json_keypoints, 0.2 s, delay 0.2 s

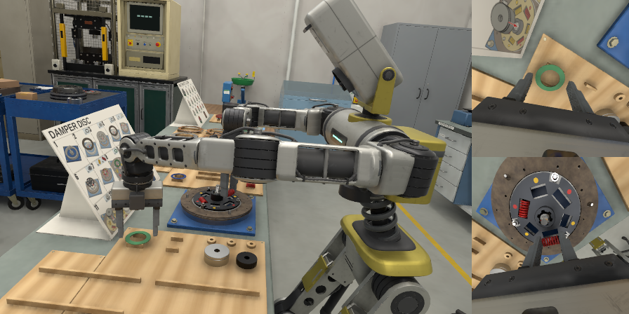R 378 -70 76, 0 -1 -100, -59 -81 1, 33. L 593 107 33, 0 0 -100, -98 -19 0, 68. Base. Camera 412 813 457, -5 -95 -30, -100 3 8
{"right": {"points": [378.1, -69.3, 196.1, 393.6, -49.1, 75.9, 362.4, -91.9, 76.3]}, "left": {"points": [593.4, 107.1, 152.6, 549.9, 98.9, 32.7, 636.1, 115.8, 32.5]}, "base": [0.0, 0.0, 0.000]}

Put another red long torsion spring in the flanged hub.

{"right": {"points": [377.8, -69.7, 185.2, 390.9, -51.9, 65.2, 365.5, -87.8, 65.2]}, "left": {"points": [593.2, 106.5, 152.9, 549.5, 98.2, 33.0, 636.1, 115.2, 32.7]}}
